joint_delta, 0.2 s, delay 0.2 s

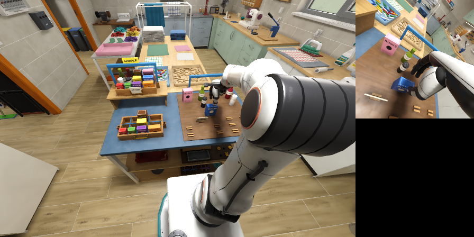R joints 20 3 114 3 30 -29, 607 -167 151, 0 -6 -100, 99 -15 1, 43, tips 21 34 177, 33 99 178, 9 99 178, -14 57 93, -30 56 84. Torso joints 484. Base. Camera 18 147 686, 64 -7 -76, -11 -99 0

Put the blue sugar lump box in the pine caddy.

R545518487681556229501t500500500i500500500m500500500r500500500l500500500 B500500500
